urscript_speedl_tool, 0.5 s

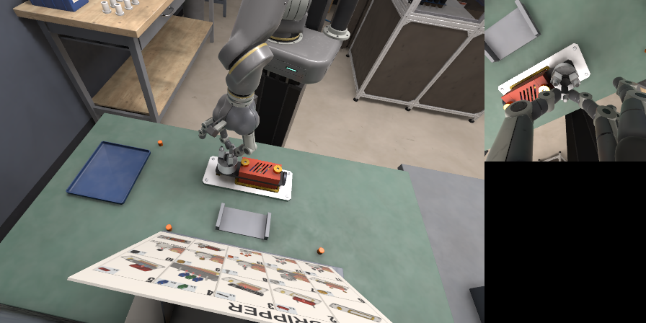R 19 516 431, -3 100 3, -75 -4 66, 10, tips 0 -19 175, 30 95 176, 0 15 178, -30 95 176. Base. Camera 641, 7 80 59, 100 -9 0

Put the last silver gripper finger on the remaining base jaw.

speedl(in_tool([0.002, 0.004, -0.057, 0.00, 0.00, 0.00]), a=5)
rq_move(207)
set_thumb([0.000, -0.015, 0.000])
set_index([0.000, 0.041, -0.023])
set_middle([0.000, 0.022, 0.001])
set_ring([0.000, 0.041, -0.023])
set_base([0.000, 0.000, 0.000])
